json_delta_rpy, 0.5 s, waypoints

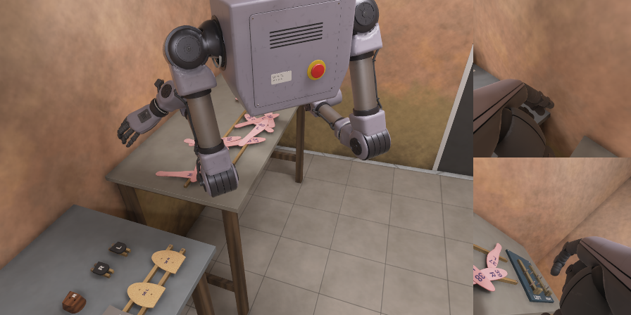R 440 -296 959, 60 -12 -79, 80 13 59, 31, tips 15 15 109, 24 78 110, 5 43 75, -11 40 66, -27 38 60. L 328 399 1053, 58 21 -79, 27 -96 -5, 96, tips 15 12 123, 26 -105 124, 5 -106 125, -16 -106 122, -40 -102 103. Base. Camera -752 329 1628, 79 -20 -58, -31 -95 -9

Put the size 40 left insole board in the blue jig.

{"right": {"position": {"x": -0.5, "y": 0.0, "z": -0.1}, "rotation": {"roll": 0.2, "pitch": 0.0, "yaw": 0.2}, "grip": 0.33, "thumb": {"thumb_x": 0.1, "thumb_y": -0.5, "thumb_z": -0.1}, "index": {"index_x": -0.2, "index_y": 0.1, "index_z": 0.0}, "middle": {"middle_x": 0.0, "middle_y": 0.2, "middle_z": 0.6}, "ring": {"ring_x": 0.0, "ring_y": 0.0, "ring_z": -0.7}, "little": {"little_x": 0.0, "little_y": 0.0, "little_z": 0.1}}, "left": {"position": {"x": 0.0, "y": 0.1, "z": -0.1}, "rotation": {"roll": 0.2, "pitch": 0.1, "yaw": 0.2}}, "base": {"forward": -17.2, "left": -63.7, "turn_left": 18.1}}
